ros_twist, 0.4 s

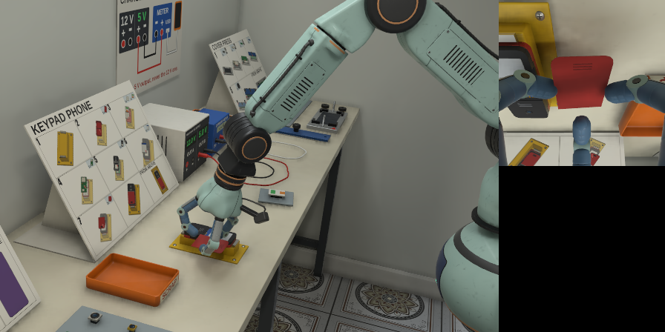R 515 257 51, 29 4 -96, 34 93 15, 41, tips 0 -33 134, 25 18 133, -19 11 129. Base. Camera 17 1185 654, 37 -85 -38, -90 -44 9

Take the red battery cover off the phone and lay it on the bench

twist: {linear: {x: -0.018, y: 0.078, z: -0.083}, angular: {x: 0.01, y: -0.04, z: 0.02}}
gripper: {position: 0.027}
thumb: {thumb_x: 0.000, thumb_y: 0.000, thumb_z: 0.000}
index: {index_x: 0.000, index_y: 0.000, index_z: 0.000}
middle: {middle_x: 0.000, middle_y: 0.000, middle_z: 0.000}
cmd_vel: {linear: {x: 0.000, y: 0.000}, angular: {z: 0.000}}
